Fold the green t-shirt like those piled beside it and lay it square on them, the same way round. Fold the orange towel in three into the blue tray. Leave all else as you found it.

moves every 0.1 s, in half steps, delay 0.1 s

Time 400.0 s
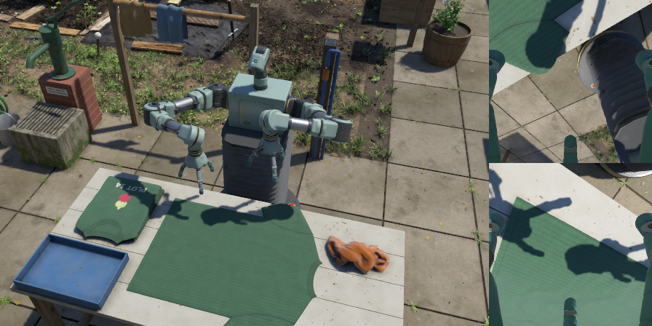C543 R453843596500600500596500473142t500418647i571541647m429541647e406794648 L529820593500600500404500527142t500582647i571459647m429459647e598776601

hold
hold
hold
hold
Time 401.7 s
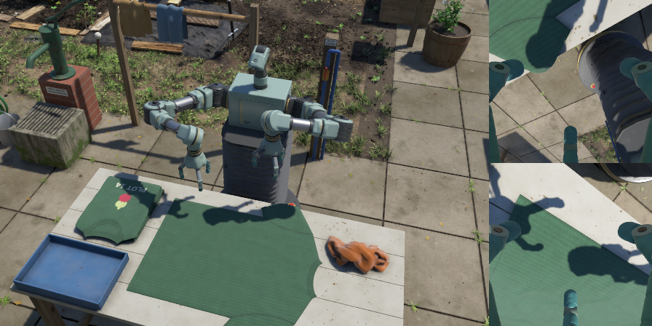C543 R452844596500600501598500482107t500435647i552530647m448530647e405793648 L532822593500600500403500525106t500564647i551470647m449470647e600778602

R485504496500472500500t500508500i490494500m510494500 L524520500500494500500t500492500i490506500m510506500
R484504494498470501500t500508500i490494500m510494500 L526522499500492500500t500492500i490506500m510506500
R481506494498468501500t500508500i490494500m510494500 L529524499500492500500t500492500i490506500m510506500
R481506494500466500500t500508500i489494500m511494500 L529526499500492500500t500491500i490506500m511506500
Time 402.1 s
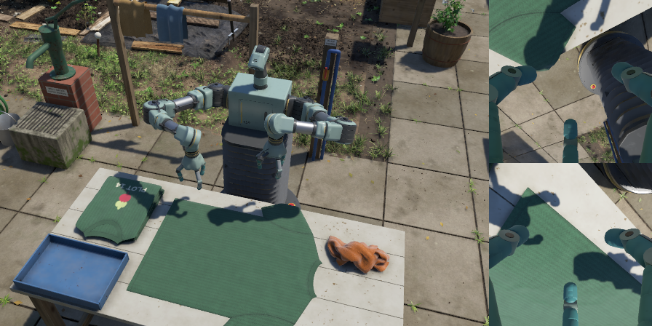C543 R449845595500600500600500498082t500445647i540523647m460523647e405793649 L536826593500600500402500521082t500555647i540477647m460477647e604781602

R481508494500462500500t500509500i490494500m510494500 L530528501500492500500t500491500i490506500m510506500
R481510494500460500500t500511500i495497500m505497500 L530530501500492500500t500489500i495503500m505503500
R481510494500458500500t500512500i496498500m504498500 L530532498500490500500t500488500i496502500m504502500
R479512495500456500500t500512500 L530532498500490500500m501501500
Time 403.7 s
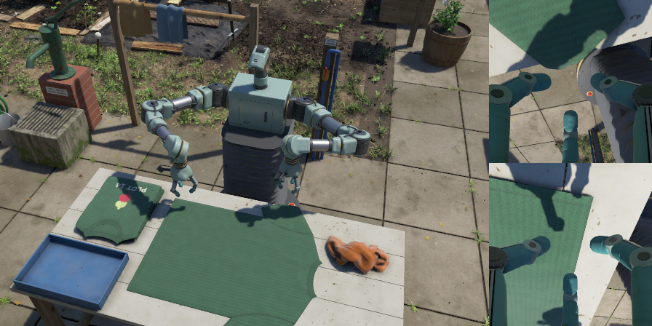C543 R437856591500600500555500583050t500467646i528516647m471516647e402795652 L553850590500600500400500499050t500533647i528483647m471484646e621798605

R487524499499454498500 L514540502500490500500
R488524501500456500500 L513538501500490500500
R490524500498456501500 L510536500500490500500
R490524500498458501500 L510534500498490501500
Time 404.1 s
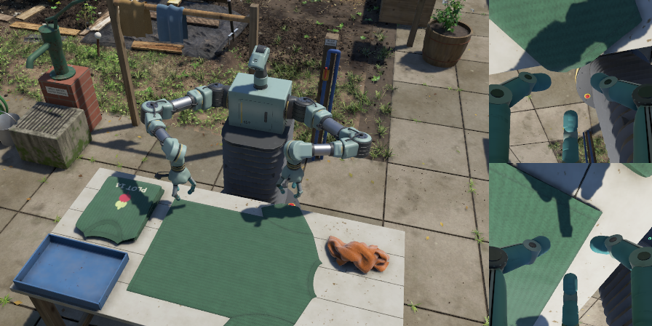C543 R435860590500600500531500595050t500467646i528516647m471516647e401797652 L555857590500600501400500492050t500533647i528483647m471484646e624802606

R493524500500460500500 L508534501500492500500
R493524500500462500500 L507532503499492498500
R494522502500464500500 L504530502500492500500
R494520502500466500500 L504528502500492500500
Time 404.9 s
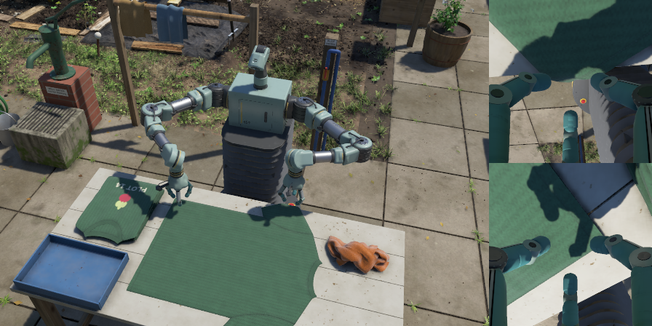C543 R432868590500600500489500599050t500467646i528516647m471516647e400800652 L557868590500600500401500483050t500533647i528483647m471484646e626809607

R498510501499482498500 L501514502
R500508503499486498500 L501510502
R500504503500490500500 L500506503500498500500
R500502503500492500500 L500504503
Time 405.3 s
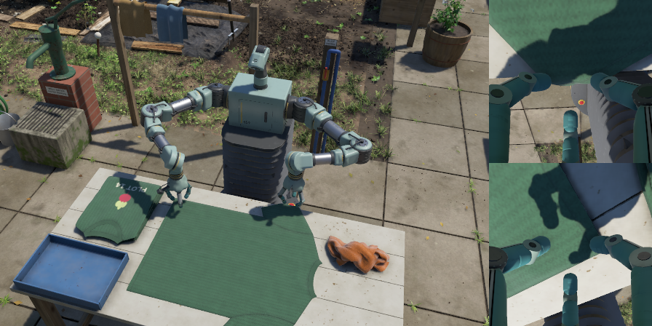C543 R432871590500600500478500597050t500467646i528516647m471516647e400801652 L557871590500600500402500481050t500533647i528483647m471484646e626810607

L500502503500498500500
hold
hold
hold
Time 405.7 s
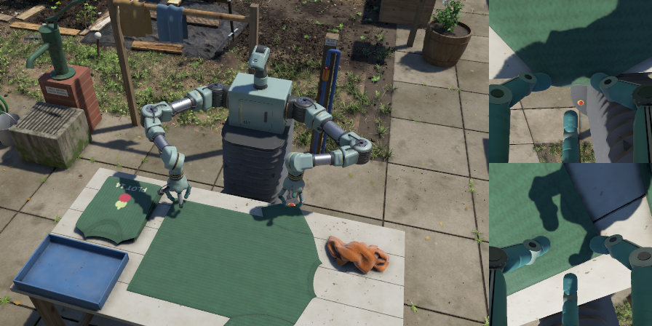C543 R432871590500600500474500597050t500467646i528516647m471516647e400802652 L557872590500600500402500480050t500533647i528483647m471484646e626811607

hold
hold
R501496504 L500496503
L501494504
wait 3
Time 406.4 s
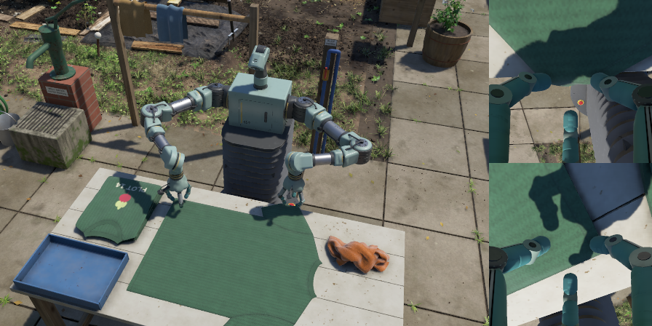C543 R432871590500600500474500597050t500467646i528516647m471516647e400801652 L557871590500600500402500480050t500533647i528483647m471484646e626811607

hold
R500500503 L500502500
R500508503498500501500 L500508500
R500516503 L500514500
R500520500 L500518500499500498500
R500518500 L499516498
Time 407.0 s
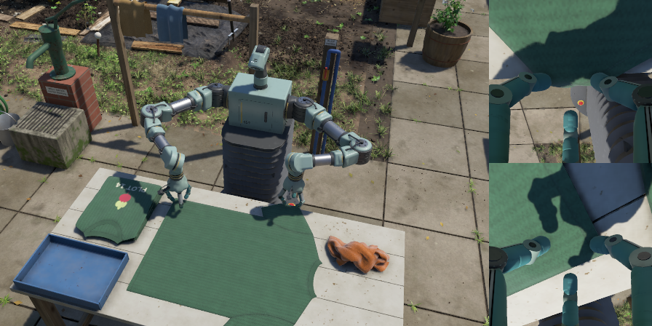C543 R432873590500600500474500597050t500467646i528516647m471516647e400803652 L557873590500600500402500480050t500533647i528483647m471484646e626812607

R500512500 L498512501
R500508503 L498506501
R500506503 L500504503
R500504503 L500504503
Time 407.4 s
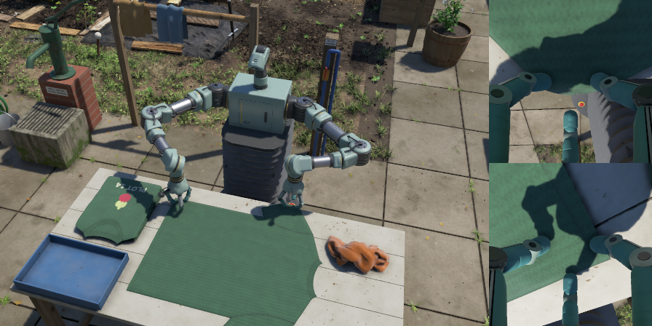C543 R432875590500600500474500597050t500467646i528516647m471516647e400804652 L557875590501600500402501480050t500533647i528483647m471484646e625813607

R501504502 L501504502
R501504502 L501504502
R501506502 L500504500
R500506503 L500504503
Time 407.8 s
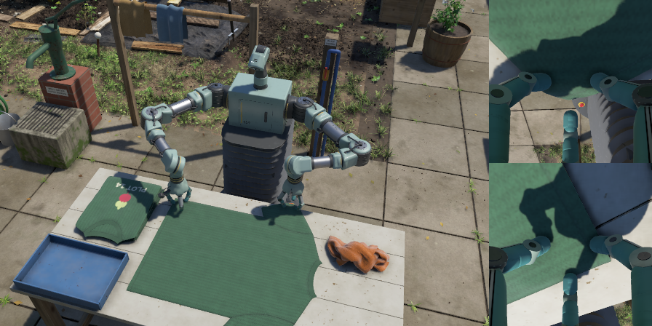C543 R432877590500600500474500597050t500467646i528516647m471516647e400805652 L557876590500600500402500480050t500533647i528483647m471484646e625813607

R500506503 L500504503
hold
hold
Lt500500499
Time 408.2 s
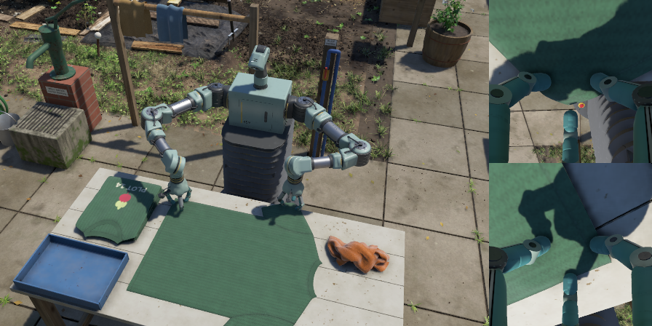C543 R432877590499600500474500597050t500467646i528516646m471516647e400805652 L557877590500600499402500479050t500533647i528483647m471484646e625814607

Li501500499
L500502500
L498502497i501500500
L497500492t500499500i499501500m502501500
L495500486t500495499i493504499m508504498
Rt500501501 L496502481t500490497i487508496m514508495
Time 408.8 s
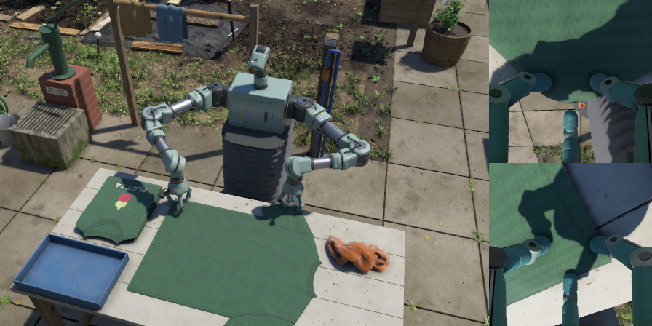C543 R432877590499600500474500597050t500467646i528516646m471516647e400805652 L557877589500600500402500479048t500532646i527484646m472484646e625814607

Rm501501500 L493502476t500490497i487508495m514508495
L493500473t500494499i494504498m506504498
L492498471t500499501i500500501m500500501
Ri501500501 L491498470t500502502i503498503m497498503
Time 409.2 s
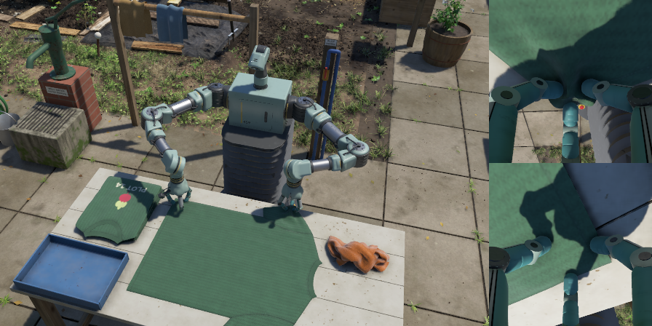C543 R432877590500600499474500597050t500468647i528517646m472517647e400805652 L556878585500600500402500479022t500522643i516491642m485491642e623814605

L491500470t500502502i503498503m497498503
R500506503 L492502471i503499502m497498502
Rt500499499m500499500 L494502475
L496502481t500502501
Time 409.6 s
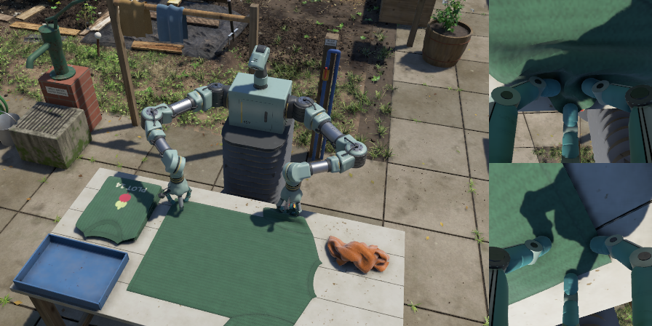C543 R432877590500600499474501597050t500468647i528517647m472517647e400805652 L555877580500600500402500480027t500523645i518489645m482489645e621814604

L497502485i503499501
L497502490500500500500m498499501
Lt500502501
hold
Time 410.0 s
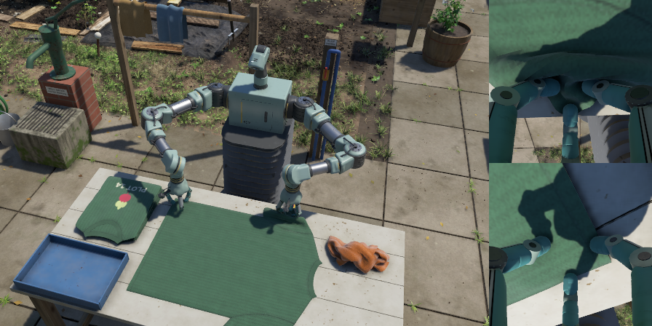C543 R432877590499600500474500597050t500467646i528517647m471517647e400805652 L554877577500600500402500480029t500523645i519489645m481489645e619813603

hold
Lt500502501
Rt500500501
Ri500499500m501499500
Rt500504500i496497500m504497500 Lt500494498i492505497m509505496
R502504499t500505500 Lt500482492i479513488m523513487
Rt500506500m504498500 Lt500473485i468519476m533519476
R503504498t500505500i496498500m504498500 L500500503t500476486i472516478m528516478
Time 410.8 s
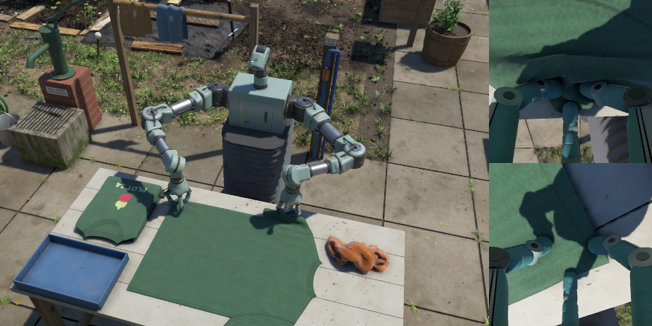C543 R432877590499600499474500597045t500469647i526515646m474515646e400805652 L554878577500600500402500480012t500516643i511493642m489494641e619814603

R503504498t500506500i496498500m504498500 L500500503
R502504496t500506499m504498500
Rt500506499i497498500m504498500 L500502503t500480488i474514479m525514480
R500504497t500505500i497498501m504498500 Lt500479487m526514479
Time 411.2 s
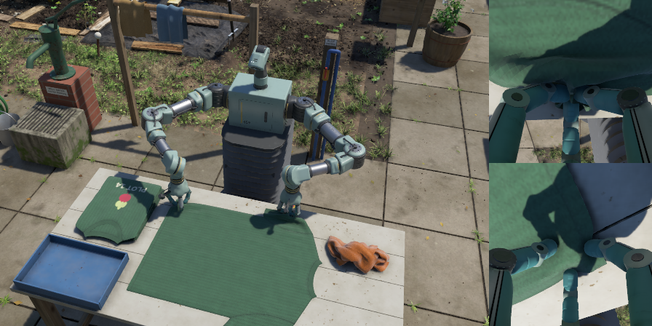C543 R432877588500600499474501597034t500475647i522513646m478513646e401805651 L554878577500600500402500479002t500511641i508496640m493497640e619814603

R500504497t500504500i497498501m504498500
R502504496t500505500i497497500m504498500 Lt500478486i473515477m526514477
R502504496t500505500i496497500m504497500 Lm527515477
R502504496t500505500m504497500
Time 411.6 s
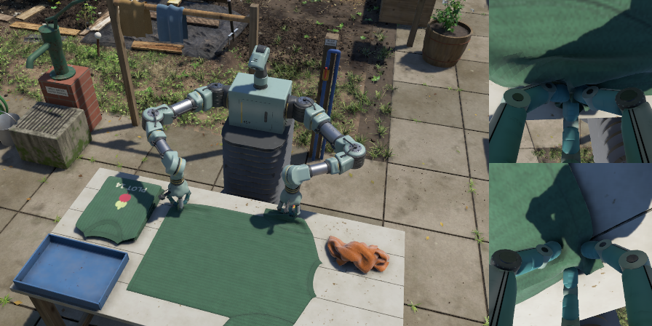C543 R433877587500600499474501597024t500481647i517511646m483510647e402805650 L554878577500600500402500479002t500511642i508496641m493496641e619814603

R500504497t500505500i497498501m504497500
R500504497t500505500i497497500m505498500 L501504502i472515476
R500504497t500506500i496497500m505498500 Lt500478485
R502504496t500506500i496497500m505497500 L500502503
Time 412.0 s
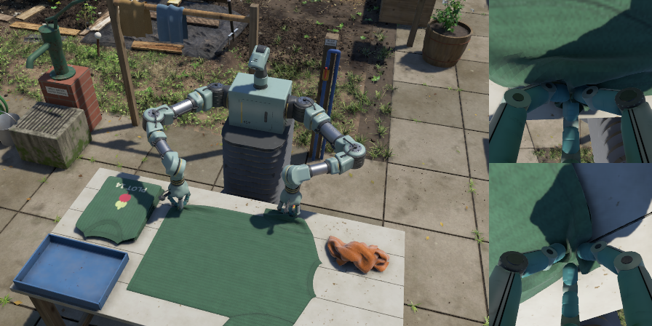C543 R433877586500600499474501597016t500485647i514509647m486508647e402805649 L554878577500600500402500479002t500511642i508496641m493497641e619814603

R502504496t500506499i496497500m505496499 L500502503
Rt500501499i496497500m506496499
R502506499i495497500m506496499 Lm527515476
R500504500t500502499i499499499m502498499
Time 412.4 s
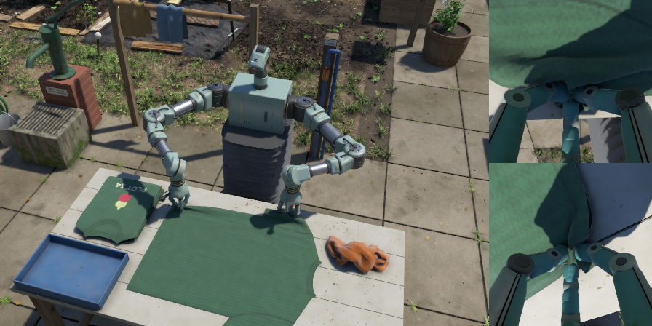C543 R433877585500600499474501597008t500490647i511507647m490507648e403805648 L554878577500600500402500479002t500511642i508496641m493497641e619814603

Rt500515493i483490489m517490488
Rt500527483i470483474m530482473
Rt500533476i463478463m537478462 L500504503
Ri464478464
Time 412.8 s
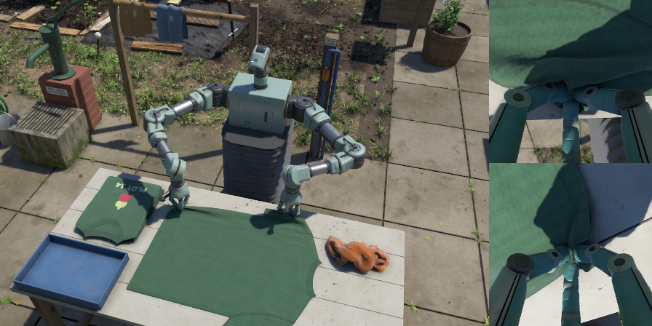C543 R433877585500600500474500597004t500491646i509506646m492506647e403805648 L554878577500600500402500479002t500511642i508496641m493497641e619814603

Rt500531477
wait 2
R500498503 L502498506
R500494503502502499500 L501492509
R500490503 L503486515
R500488503 L505482521
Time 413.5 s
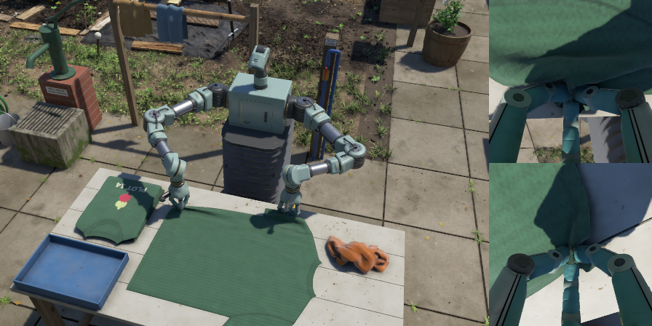C543 R433877585500600500475500597003t500492646i509506646m493505646e403805648 L554878578500600500402500479002t500511642i508496641m493497641e619814603

R501488504 L508484529500500503500
L509490533
L509494537
L508496539500500500500
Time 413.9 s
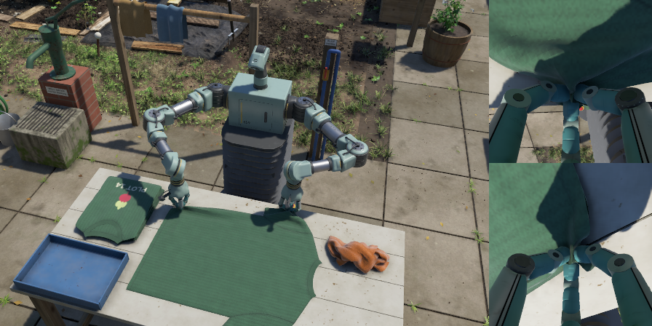C543 R433875585500600500475500597003t500492646i509506646m493505646e403804648 L555876582499600500402499479002t500511642i508496641m493497641e622813605

R500498503 L508498539
R500498507 L509498540
R503498518 L509498540
R502498528 L508496539t500477485
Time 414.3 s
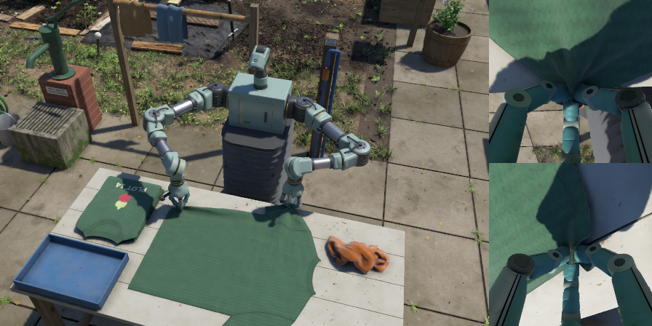C543 R433875585500600500475500597003t500492646i509506646m493505646e403804648 L557876588499600500402499479002t500511642i508496641m493497641e625813606

R503498532 L505498535
R504498529 L504498529
R503498522 L502498523
R502498516 L502498516
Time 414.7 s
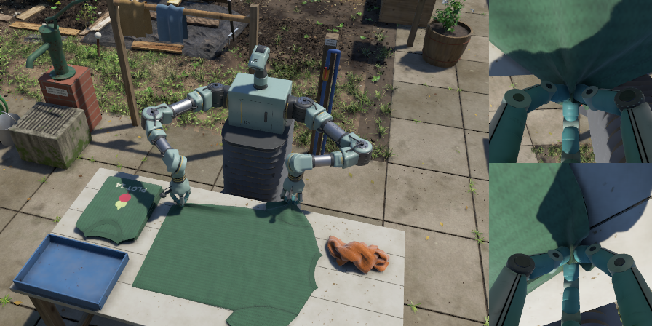C543 R434875590500600500475500597003t500492646i509506646m493505646e401804651 L558876593499600500402499479002t500511642i508496641m493497641e627814608

hold
hold
hold
R501496504 L500496507502500499500
R501496509500498500500 L501496509
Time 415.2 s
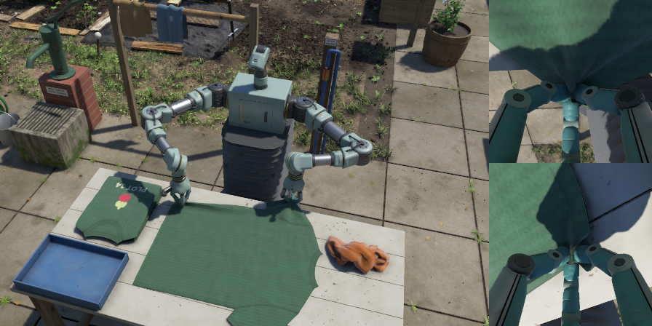C543 R434876591500600500475500597003t500492646i509506646m493505646e400804652 L558876595500600500402500479002t500511642i508496641m493497641e627814608

R502496516 L500496514503500498500
R502498523 L502498520503500498500
R502498530 L502498528506500498500
R504496537 L503496532508500497500
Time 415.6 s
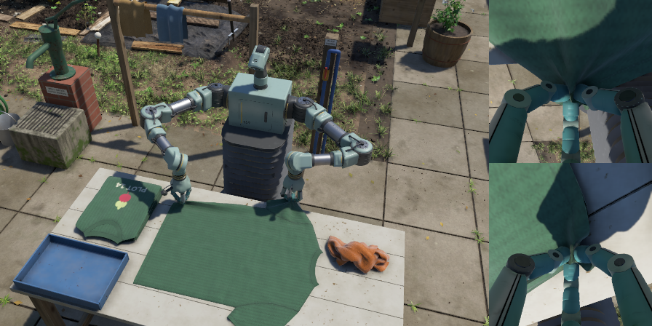C543 R435875593500600500474500597003t500492646i509506646m493505646e399804653 L558876597501600502402501479002t500511642i508496641m493496641e627814608

R506496543 L505496535510500497500
R506496547 L506496540512500496500
R506498550 L505496545513500498500
R508496553 L505496548513500498500
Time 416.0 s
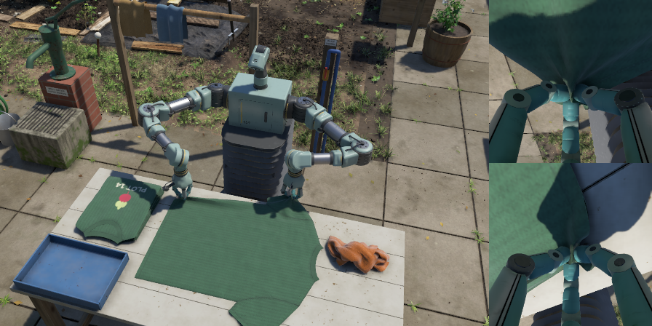C543 R436875600500600500474500597003t500492646i509506646m493505646e396804657 L559875603502600508402504479002t500511642i508496641m493496641e627814608

R508496556 L506496550515500497500
R509496557 L507496551514500495500
R507496559 L507496551514500495500
R507498559 L505496553515500497500
